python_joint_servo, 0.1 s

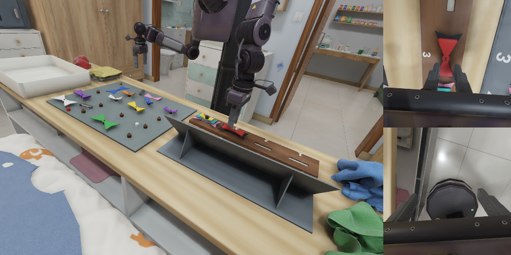R joints 5 0 -19 107 5 -112 30, 441 -110 836, 0 0 -100, -26 -96 0, 110. L joints 42 139 -116 114 -23 12 28, -18 573 848, 0 0 -100, 58 81 0, 25. Torso joints 728. Base. Camera 184 1130 1157, -9 -84 -53, -99 3 12
right.servo_j([0.090, 0.000, -0.326, 1.860, 0.082, -1.947, 0.515])
right.gripper.move(0.110)
left.servo_j([0.728, 2.422, -2.023, 1.985, -0.399, 0.218, 0.495])
left.gripper.move(0.025)
torso.move(0.728)
base.move(0.000, 0.000, 0.000)

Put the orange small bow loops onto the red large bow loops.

right.servo_j([0.091, 0.000, -0.328, 1.860, 0.082, -1.948, 0.516])
left.servo_j([0.702, 2.421, -1.890, 2.075, -0.476, 0.173, 0.624])
